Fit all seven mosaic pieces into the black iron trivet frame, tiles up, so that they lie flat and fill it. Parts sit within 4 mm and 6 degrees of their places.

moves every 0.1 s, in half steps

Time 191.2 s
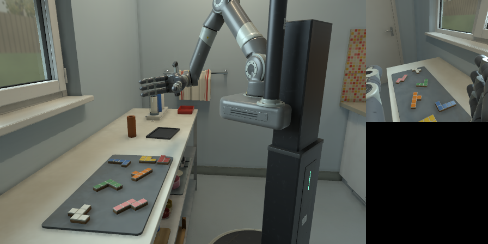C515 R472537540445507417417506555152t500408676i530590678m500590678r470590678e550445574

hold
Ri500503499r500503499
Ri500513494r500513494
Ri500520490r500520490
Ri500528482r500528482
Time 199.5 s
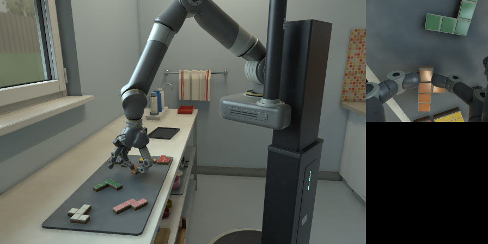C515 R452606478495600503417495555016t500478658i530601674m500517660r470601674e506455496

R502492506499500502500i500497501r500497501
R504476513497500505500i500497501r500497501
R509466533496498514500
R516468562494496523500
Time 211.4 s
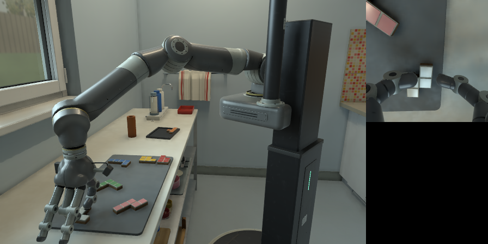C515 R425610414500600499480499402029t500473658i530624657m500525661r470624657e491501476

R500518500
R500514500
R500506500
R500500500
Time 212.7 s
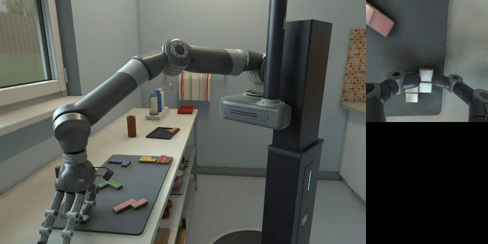C515 R425613414500600499480499402016t500478658i530624658m500517661r470624658e491503476

Rt500508495i500493506m500486492r500493506
Rt500510495i500492506m500484492r500492506
R500492500i500492506r500492506
R500482500i500492506r500492506
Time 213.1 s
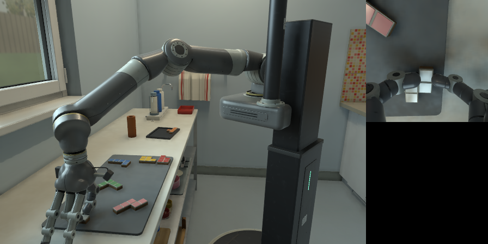C515 R425613414500600499480499402016t500478658i530614665m500517661r470614665e491503476

R501468502i500492505m500484491r500492505
R502462501i500492505r500492505
R502474499i500492505r500492505
Ri500492504r500492504
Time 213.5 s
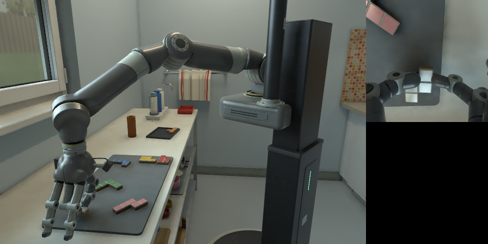C515 R425606414499600498480498402016t500478659i530605672m500517661r470605672e492498477

hold
hold
R505482511497504505500i500496502r500495502
R508466523494510510500
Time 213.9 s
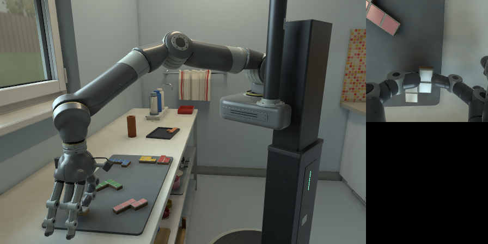C515 R425605415498600498479498402016t500478659i530598675m500517661r470598675e492495479

R515462537491518513500
R522474548489524513500
R527482559487528514500
R533484572487532514500
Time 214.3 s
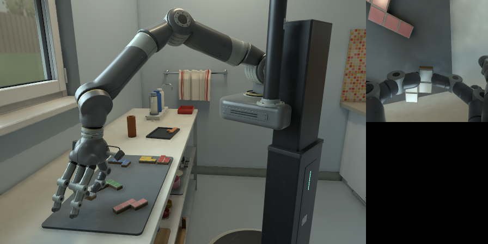C515 R429599425486599491463487408016t500478659i530596676m500517661r470595676e494476491

R536484583487536512500
R538486589486540510500e537424543
R537490593488540508500
R536492598489540505500
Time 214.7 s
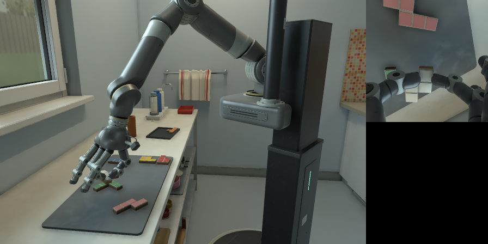C515 R436596445474596487440473425016t500478659i530596676m500517661r470595676e503458500

R536494598490540503500
R535494600492542500500
R533494603492542500500
R531496603494542500500
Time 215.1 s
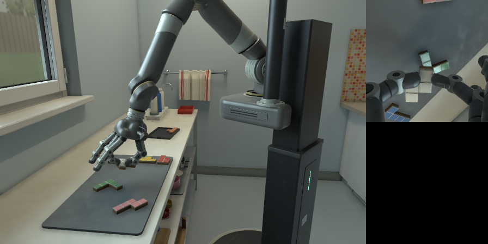C515 R444595467468594488420467450016t500478659i530596676m500517661r470595676e512447502

R532496605493542498500
R530496606493542496500
R529498608495542495500
R528498606495542495500
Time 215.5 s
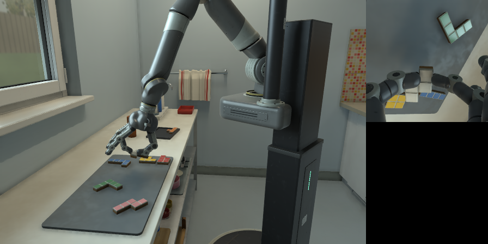C515 R450594491467594494408467481016t500478659i530596676m500517661r470595676e518441507

R526498605495542497500
R525500609495542497500
R525500609495542497500
R523498610496542499500
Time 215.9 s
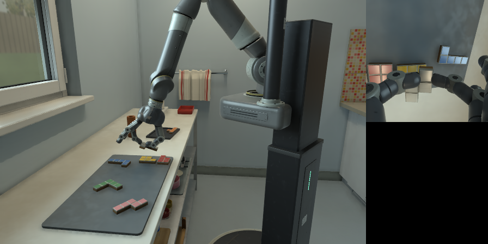C515 R455594516468595500406468514016t500478659i530596676m500517661r470595676e520439517

R522500608496542501500
R519500609496542501500
R517502610496542499500
R517502610496542501500
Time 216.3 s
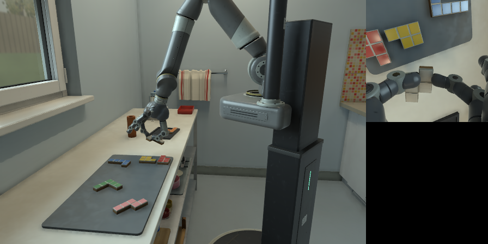C515 R460594541469595507416469545016t500478659i530596676m500517661r470595676e522439528

R517502610497542503500
R514502608495542504500
R513502611495542504500
R511502611495542504500
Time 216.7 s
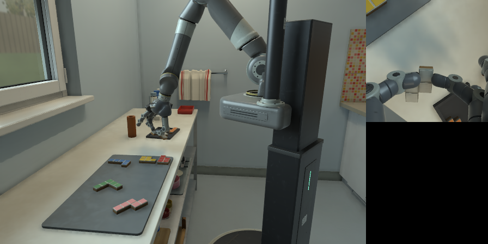C515 R462594565470594513436470571016t500478659i530596676m500517661r470595676e524440540

R510504609494542502500
R508504608494542502500
R505506607492542500500
R505506607491542498500e516528570
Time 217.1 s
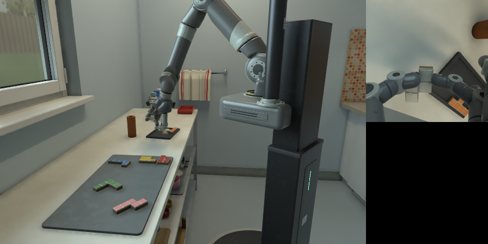C515 R464596590474595517463474589016t500478659i530596676m500517661r470595676e526445554

R505508605491540498500e515532568
R502508603489540497500e508538558
R499510598486540496500e501544554
R498512596486538494500e496548551
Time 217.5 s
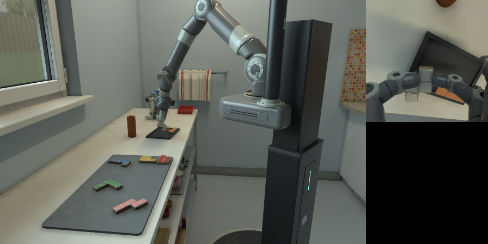C515 R464598613483597514493484598016t500478659i530596676m500517661r470595676e528454568

R500514594485538492500
R497518586485536490500
R496522574485532490500
R497526557487526489500
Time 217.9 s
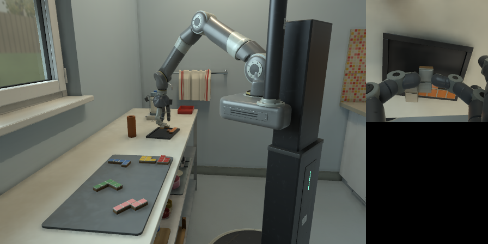C515 R464602632493600505520496598016t500478659i530596676m500517661r470595676e524468579

R500526537491516490500
R499526517495506495500
R498522507498502499500
R501512502
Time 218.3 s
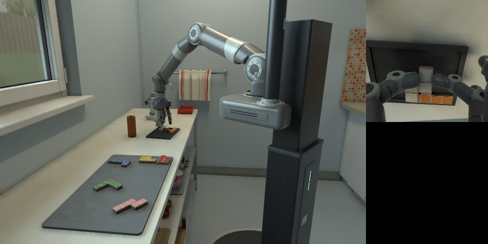C515 R464608637498600500528501596016t500478659i530596676m500517661r470595676e521479583

hold
hold
R502504501499502502500
R503508503497502503500
